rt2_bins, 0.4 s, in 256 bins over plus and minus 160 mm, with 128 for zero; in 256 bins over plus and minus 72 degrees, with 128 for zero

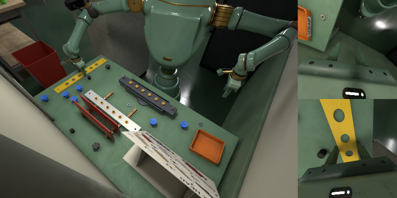R 344 -588 862, 0 0 -100, -35 -94 0, 55. L 341 374 1030, 0 0 -100, -100 8 0, 42. Base. Camera 955 120 1657, -56 -17 -81, -31 95 2

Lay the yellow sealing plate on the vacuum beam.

0 130 137 171 128 128 124 150 128 128 128 128 128 128 157 128 128 128
